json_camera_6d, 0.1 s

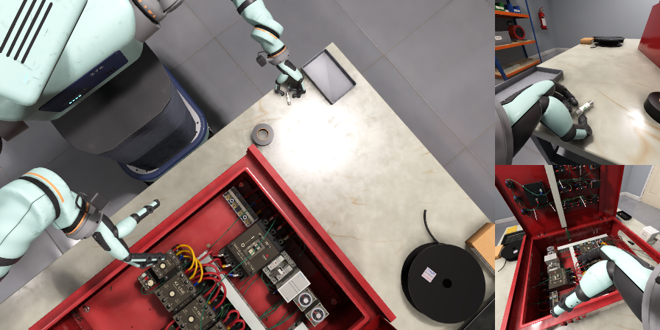R -161 119 618, 69 -15 71, 6 99 16, 81, tips 13 -10 103, 18 89 104, 3 90 105. L 124 -209 1061, -14 76 63, -98 -19 2, 13, tips 15 -21 90, 14 -57 91, 5 -37 63. Camera 1027, 0 -12 -99
{"right": {"position": [-0.161, 0.119, 0.618], "rotation": [0.722, 0.069, -0.689, 0.058, 0.986, 0.159], "gripper": 0.081, "thumb": [0.013, -0.010, 0.103], "index": [0.018, 0.089, 0.104], "middle": [0.003, 0.090, 0.105]}, "left": {"position": [0.124, -0.209, 1.061], "rotation": [-0.139, 0.620, -0.772, -0.981, -0.193, 0.021], "gripper": 0.013, "thumb": [0.015, -0.021, 0.090], "index": [0.014, -0.057, 0.091], "middle": [0.005, -0.037, 0.063]}}

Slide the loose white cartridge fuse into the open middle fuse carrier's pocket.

{"right": {"position": [-0.161, 0.119, 0.618], "rotation": [0.721, 0.069, -0.689, 0.058, 0.986, 0.159], "gripper": 0.081, "thumb": [0.013, -0.010, 0.103], "index": [0.018, 0.089, 0.104], "middle": [0.003, 0.090, 0.105]}, "left": {"position": [0.124, -0.208, 1.061], "rotation": [-0.138, 0.620, -0.772, -0.981, -0.193, 0.021], "gripper": 0.006, "thumb": [0.015, -0.026, 0.090], "index": [0.014, -0.052, 0.091], "middle": [0.005, -0.037, 0.063]}}
